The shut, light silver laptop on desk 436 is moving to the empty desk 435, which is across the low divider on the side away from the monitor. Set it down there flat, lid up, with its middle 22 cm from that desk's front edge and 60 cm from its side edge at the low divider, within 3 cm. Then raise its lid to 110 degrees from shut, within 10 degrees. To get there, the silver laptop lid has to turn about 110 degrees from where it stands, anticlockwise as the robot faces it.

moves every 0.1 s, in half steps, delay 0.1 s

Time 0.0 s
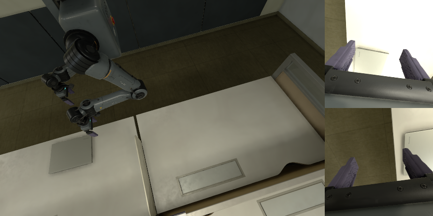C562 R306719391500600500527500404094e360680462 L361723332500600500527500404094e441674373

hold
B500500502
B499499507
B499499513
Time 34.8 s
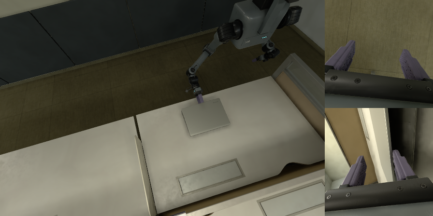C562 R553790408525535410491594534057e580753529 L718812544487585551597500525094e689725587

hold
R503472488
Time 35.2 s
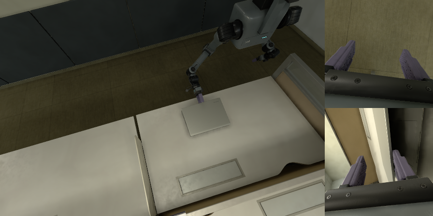C562 R553787408525535410491594534057e580753529 L718812544487585551597500525094e689725587

R512416455
R515412443
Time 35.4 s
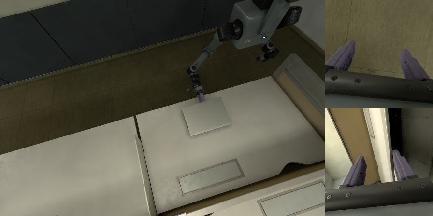C562 R554781405525535410491594534057e580754527 L718812544487585551597500525094e689725587

R519414436
R519420430
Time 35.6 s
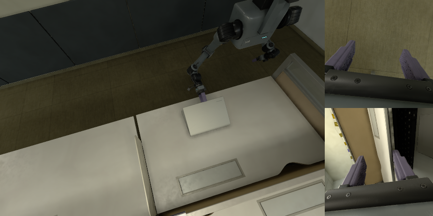C562 R556769398525535410491594534057e577755525 L718812544487585551597500525094e689725587

R521428426
R522434424e466518425
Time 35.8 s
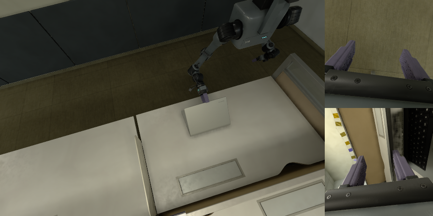C562 R558761391525535410491594534056e573757519 L718812544487585551597500525094e689725587

R523440422
R523448418
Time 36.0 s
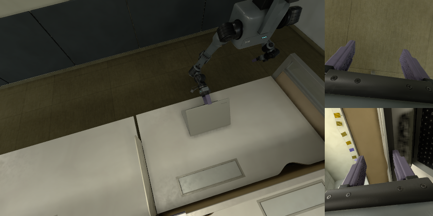C562 R560754383525535410491594534056e569759511 L718812544487585551597500525094e689725587

R524456416
R525464412
